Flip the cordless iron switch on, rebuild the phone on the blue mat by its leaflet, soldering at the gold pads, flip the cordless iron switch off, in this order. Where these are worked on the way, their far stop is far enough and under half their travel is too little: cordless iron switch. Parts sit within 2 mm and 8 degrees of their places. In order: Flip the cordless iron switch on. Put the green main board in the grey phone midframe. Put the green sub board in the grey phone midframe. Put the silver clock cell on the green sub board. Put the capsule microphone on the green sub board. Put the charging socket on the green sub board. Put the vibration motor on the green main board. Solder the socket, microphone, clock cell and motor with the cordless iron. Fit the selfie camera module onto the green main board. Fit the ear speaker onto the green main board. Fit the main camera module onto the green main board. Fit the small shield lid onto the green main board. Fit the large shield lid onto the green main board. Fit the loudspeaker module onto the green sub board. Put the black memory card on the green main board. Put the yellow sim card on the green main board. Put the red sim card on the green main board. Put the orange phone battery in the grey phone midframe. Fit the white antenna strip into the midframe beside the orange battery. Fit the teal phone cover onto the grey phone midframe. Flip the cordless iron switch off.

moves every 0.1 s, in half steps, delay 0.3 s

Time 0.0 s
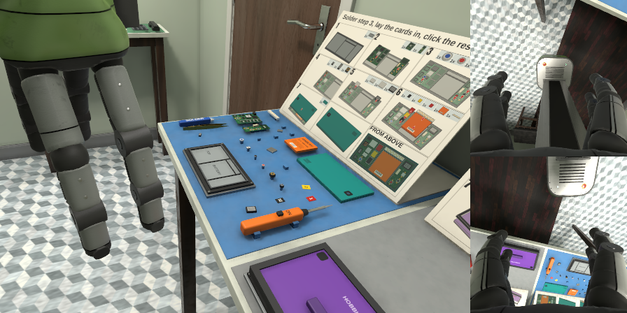C531 R470535300500600500436500577126t518426647i518574647m482574647r482426647e409497259 L419526357500600500564500423126t518574647i518426647m482426647r482574647e349492341

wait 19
R500506506t500505500i500495500m500495500r500505500 L502506509
R500516513500498500500 L506512521500498500500
R500526521501488498500i500496500m500496500 L512524535500490500500
R500534527502474499500t500503500i500496500m500496500r500504500 L519536549500480500500
R502536530505458497500t500503500i500496500m500496500r500504500 L520542558500460500500
R502534528506448495500t500503500i500496500m500496500r500504500e502512501 L520540560500442500500e534534512
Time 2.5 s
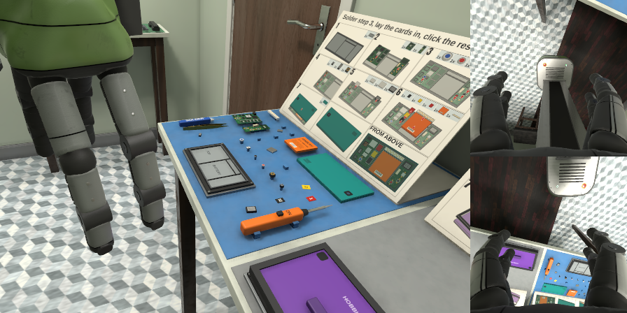C531 R470538302500600500435500576122t518431647i518569647m482569647r482431647e410499260 L420528360500600500565500424126t518574647i518426647m482426647r482574647e350493341

R501528523506442495500t500503500i500496500m500496500r500504500 L517536553502434499500e528522511
R499524518507442496500t500503500i500496500m500496500r500504500e499502498 L515532546502432499500e522512511
R499522516507442496500t500503500i500496500r500504500e495500496 L513528541502432499500e520508510
R499520516507442498500t500503500i500496500m500496500r500504500 L511524539502432499500
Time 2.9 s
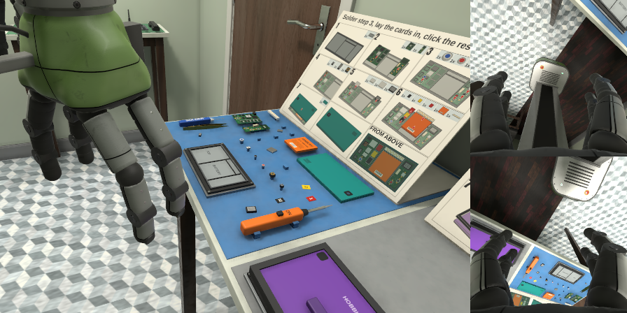C531 R470545308502600503415500552113t518435647i518564647m482564647r482436647e412503260 L424537372500600499586500448126t518574647i518426647m482426647r482574647e357499343

R499520516507442498500t500503500i500496500r500504500 L512522537502432499500
R501518517508442500500t500503500i500496500m500496500r500504500 L512522535500432500500
R502518515508444500500t500503500i500496500m500496500r500504500 L511520533500432500500
R502514515508444500500t500503500i500496500r500504500 L511518533501432498500
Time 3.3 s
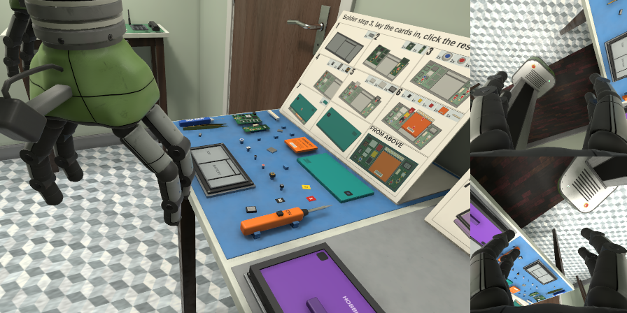C531 R471550312501600508401500511104t518439647i518559647m482560647r482441647e412503260 L427543380500600500600500495126t518574647i518426647m482426647r482574647e362502345

R500514515508442502500t500503500i500496500m500496500r500504500 L510516530502434499500
R500512513506442502500t500504500i500496500m500496500r500504500e517510513 L508514528502436501500e510510507
R501510511506452502500t500504500i500496500m500496500r500504500 L507512525500444500500
R500510508504462501500t500504500i500496500m500496500r500504500 L506510521500454500500
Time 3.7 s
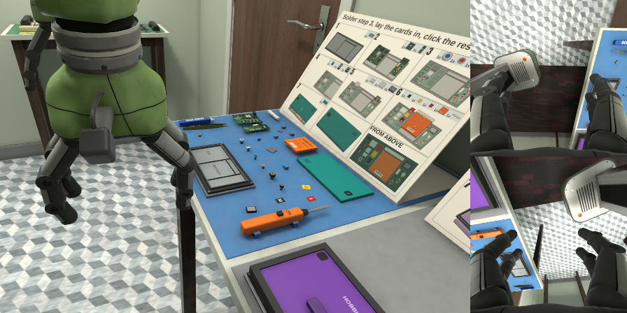C531 R471554316496599513405500469096t518442647i518555647m482556647r482445647e413504261 L430547388500600500590500544126t518574647i518426647m482426647r482574647e367507349

R498512506502476501500t500503500i500496500m500496500r500504500 L504510514500472500500
R498512506502490501500t500503500i500496500m500496500r500504500 L502514509501488498500
R498506501502498501500t500503500i500496500m500496500r500504500 L499508502501496498500
R498502499t500504500i500496500m500496500r500504500 L498502499
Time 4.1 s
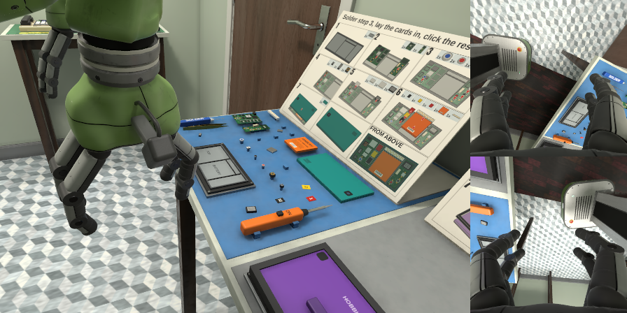C531 R471556318490599513420500440087t518447647i518550647m482551647r482450647e416505264 L432550393499600500567501574126t518574647i518426647m482426647r482574647e370508351

Rt500504499i500496498m500496499r500505498
Rt500504500i500496497m500496498r500505497
Rt500503500i500495494m500495496r500505494
Rt500503499i500495493m500494493r500504493
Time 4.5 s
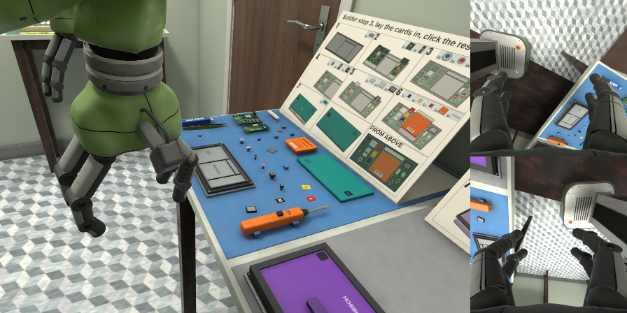C531 R471558319489598514421500438078t518451647i518546647m482546647r482454647e417505264 L432552394500600500565500576126t518574647i518426647m482426647r482574647e371510352

Rt500504497i500495493m500495493r500504493
Rt500505494i500496493m500496493r500504493 L497498497
Rt500505493i500496493m500496493r500505493
Rt500505493i500496494m500496493r500505494
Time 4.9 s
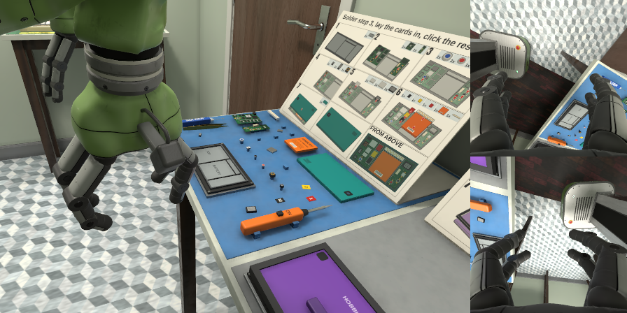C531 R471558319489598514421500438066t518456646i518538640m482539641r482462640e417505264 L432552394500600500565500576126t518574647i518426647m482426647r482574647e371510352

Rt500504494i500495496m500495495r500505496
Rt500504495i500495498m500495497r500504498
Rt500504495i500495499m500495499r500504499
Rt500504496i500495500m500496500r500505500 B502501499
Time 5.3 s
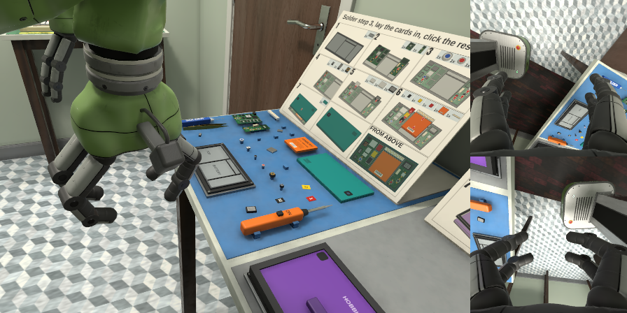C531 R471558319489598514421500438054t518463638i518533632m482533632r482468632e417505264 L432552394500600500565500576126t518574647i518426647m482426647r482574647e370510352

Rt500504497i500495500m500495500r500505500 B508503495
Rt500504499i500495500m500495500r500505500 B518506489
Rt500504499i500495500m500495500r500505500 B528510482
Rt500504500i500495500m500495500r500505500 B537514476
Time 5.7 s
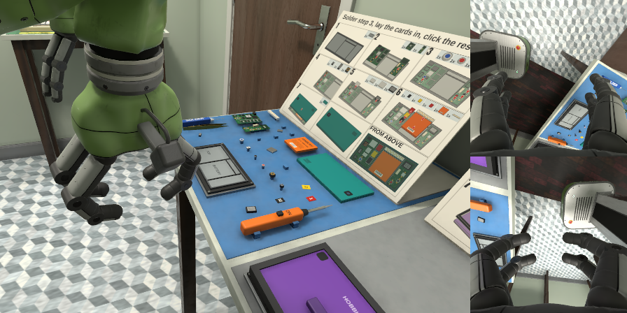C531 R471558319489598514421500438043t518468632i518527631m482528631r482473631e417505264 L432551394500600500565500576126t518574647i518426647m482426647r482574647e371510352

Rt500506500i500495500m500495500r500505500 L505506510 B544516472
Ri500495500m500495500r500505500 B551518469
Rt500505500i500495500m500495500r500505500 B555519466
Rt500504500i500495500m500495500r500505500 B557520463
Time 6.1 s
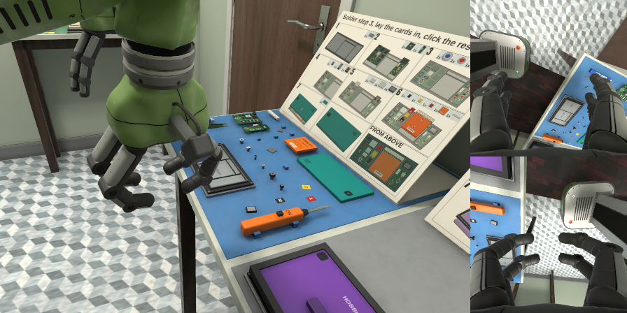C531 R479558325490598515418500443032t518473631i518521631m482522631r482479630e422505272 L445551401500600500569500572126t518574647i518426647m482426647r482574647e379510362

Rt500505500i500495500m500495500r500505500 B558520463
Rt500505500i500495500m500495500r500505500 B556519464
Rt500505500i500495500m500495500r500505500 B553518467
Rt500505500i500495500m500495500r500505500 B547516470
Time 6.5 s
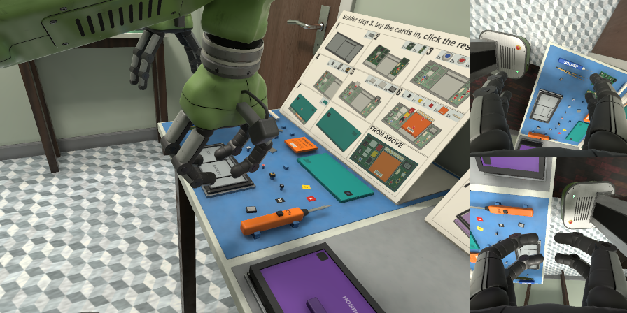C531 R496558335491598515412500452020t518479631i518515631m482516631r482485630e432505288 L469552415500600500576500565126t518574647i518426647m482426647r482574647e399510381

Rt500505500i500495500m500495500r500505500 B541514474
Rt500505500i500495500m500495500r500505500 B532512479
Rt500505500i500495500m500495500r500505500 B523509486
Rt500505500m500496500 B513505492
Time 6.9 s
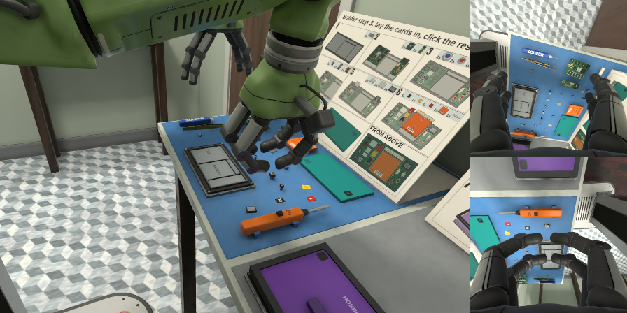C531 R512558343493598516408500460008t518485631i518510631m482510631r482490631e444505302 L493552425500600499582501557126t518574647i518426647m482426647r482574647e420510398

Rt500505500
Rt500505499m500497499
Rt500502498i500496498m500494497r500505497
Rt500502498i500495497r500506497
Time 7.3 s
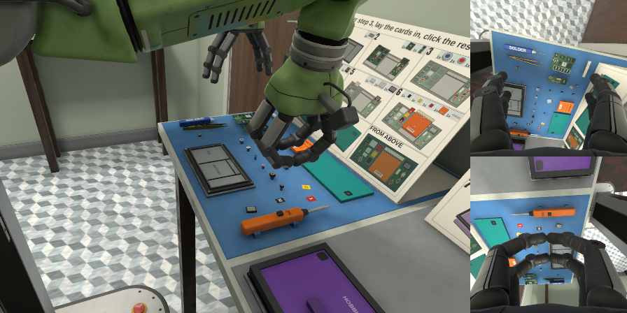C531 R518558345493598516407500464000t518491631i518505631m482507632r482494631e450505308 L502552428500600499584501554126t518574647i518426647m482426647r482574647e431510405

hold
hold
Ri500496498
Rm500495497r500504497
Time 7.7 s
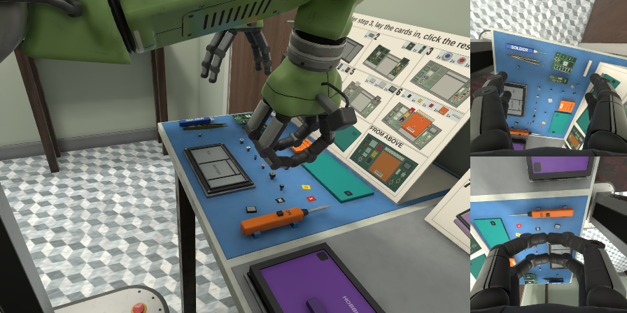C531 R518558345494598516407500464000t518492631i518505631m482506632r482494631e450505308 L501551427500600500584500554126t518574647i518426647m482426647r482574647e431510405

Rt500502498i500497498
Rm500496497
R498500499 Lt500498500i500502500m500502500r500498500
R500508500 Lt500495502i500507503m500507503r500493503
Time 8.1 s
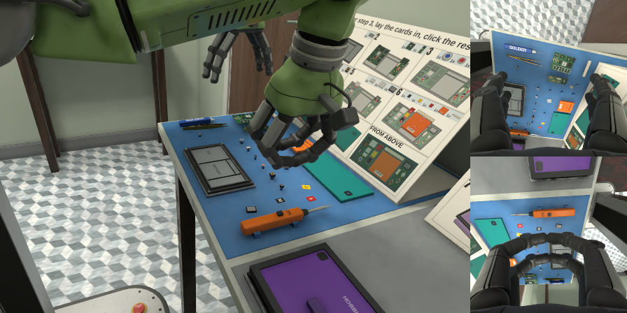C531 R518558345493598516407500464000t518492631i518505631m482506632r482494631e450505308 L502552428500600500584500554126t518574647i518426647m482426647r482574647e431510405

R500518500t500501499r500504498 Lt500499500i500501500m500501500r500499500
R498536499m500497498r500503498 Lt500495501i500507502m500507502r500493502
R496554499 Lt500483504i500525505m500525505r500475505
R495562496500498500500 Lt500498499i500501499m500501499r500499499
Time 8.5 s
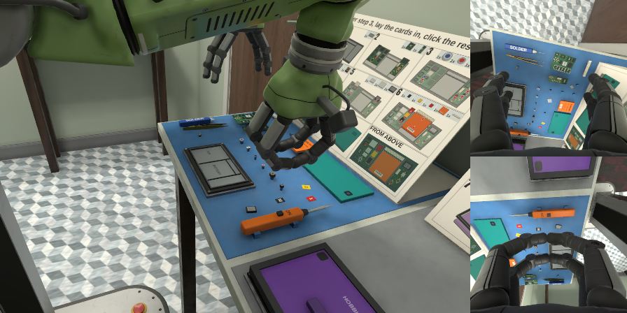C531 R518559345493598516407500464000t518492631i518505630m482506631r482494631e450506308 L502552428500600500584500554126t518571648i518429648m482429648r482571648e431510405

R495562496501496498500 Lt500499500i500503500m500503500r500497500
R497548497 Lt500488500i500519500m500518500r500482500
R498530499501498498500 Lt500501498i500496497m500496497r500504497
R498514499 Lt500493500i500508500m500508500r500492500
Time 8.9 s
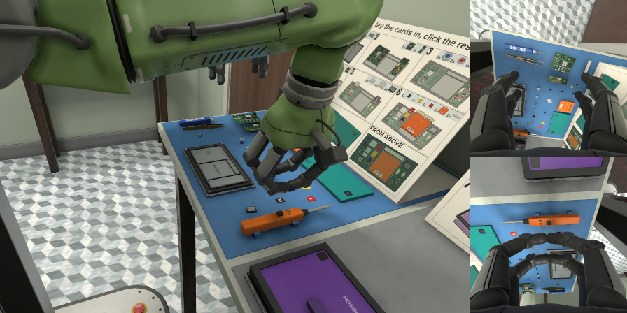C531 R518570345493598516407499463000t518492631i518504630m482506631r482494631e450509308 L502552428500600500584500554107t518563649i518441650m482441650r482559650e431510405

Rm500497498r500502498 Lt500509497i500485496m500486496r500514496
hold
Ri500498498m500498498
Lm500495499r500505499
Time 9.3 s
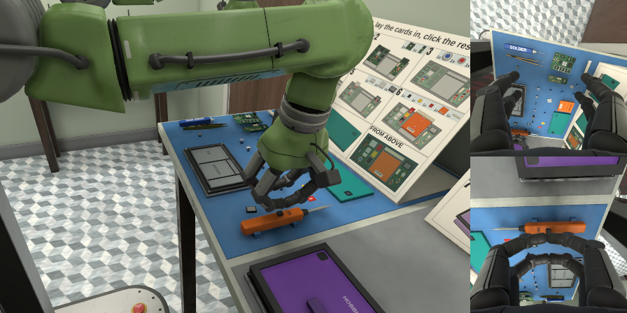C531 R518577345493598516408500461000t518492631i518504630m482506631r482494631e449511308 L502552428500600500584500554097t518558648i518445649m482445649r482555649e431510405

hold
R498498499i500498499
hold
hold
hold
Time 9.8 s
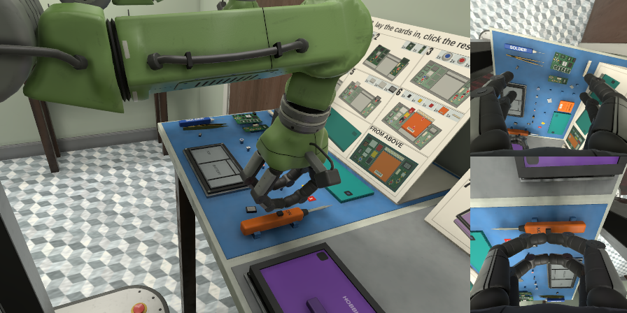C531 R518576345494598516408500461000t518492630i518505630m482506630r482494630e449511308 L502552428500600500584500554114t518565646i518436647m482435647r482565647e431510405

R496508499 Lt500497500i500501500m500501500r500499500
R494518500 Lt500490501i500511502m500510502r500490502
R496520501 Lt500496500i500502500m500502500r500498500
R498516499 Lt500497500i500504499m500504499r500496499
R502510501 Li500501499m500502499r500498499
R504504501t500505497i500492495m500492495r500508495 Li500504499m500503499r500497499
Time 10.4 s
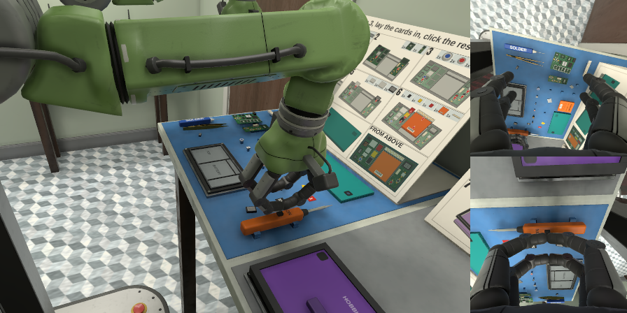C531 R517578345493598516408500461000t518492630i518505630m482506630r482494630e449512308 L502552428500600500584500554108t518561646i518438647m482437647r482563647e431510405

R504504501t500513492i500480486m500480485r500520485 Lt500498500i500504500m500504500r500496500
R504504501t500520485i500472475m500471473r500529474 Lt500497500i500505500m500505500r500495500
R505502504t500520484i500471474m500470472r500530473 Lt500496500m500505500r500495500
R505502504 Li500505500m500505500r500495500
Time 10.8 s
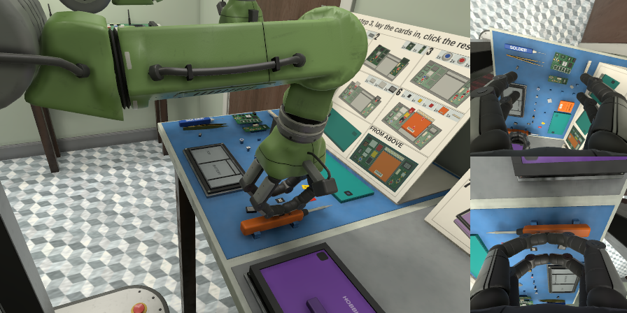C531 R518580345494599516408500461000t518492629i518504629m482506630r482494630e450512308 L502552428500600500584500554100t518558647i518442646m482442647r482558647e431510405

R502498501m500470473 Lt500497500m500504500r500496500
R500492500r500530473 Lt500497500i500505500m500505500r500495500
R496482499m500469472 Lt500497500i500504500m500504500r500496500
R492476498t500520484i500470473r500531473 Lt500496500m500503500r500497500
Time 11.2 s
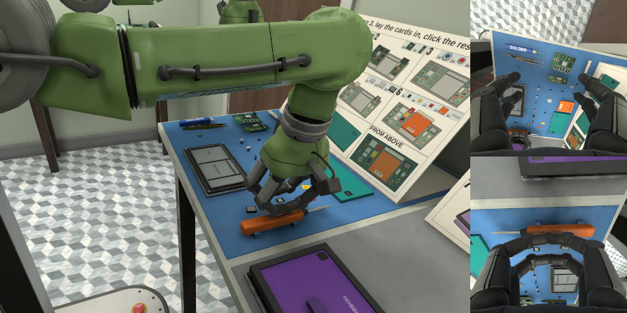C531 R519580346494599516408500461000t518494629i518504629m482505629r482495629e451512308 L502552428500600500584500554092t518555647i518447646m482447646r482553646e431510405

R492482498r500531472 Lt500496500
Li500507500m500507500r500493500
Rt500518485i500472475m500471474r500528474 Lt500489500i500519499m500520499r500480499
Rt500514488i500477480m500475479r500524479 Lt500499500i500499500m500499500r500501500
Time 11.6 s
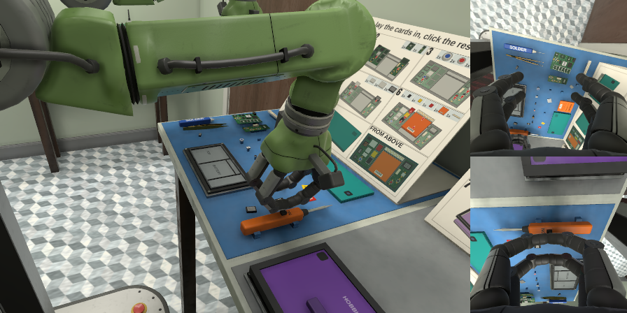C531 R519577345494598516408500461000t518494629i518504629m482505630r482495630e451512308 L502552428500600500584500554083t518551646i518452646m482452646r482548646e431510405

R500498500t500510491i500482485m500480484r500519485 L500500500t500501500i500500496m500500496r500500496
R505492497t500506495i500488491m500486490r500513490 L500504500t500498496i500501489m500501489r500499489
R516484496498500499500t500502497i500494495m500492494r500507494 L500508500t500491491i500510485m500510485r500490485
R542478494494500498500t500497500i500501499m500499498r500500498 L504518501t500488486i500510488m500510488r500490488
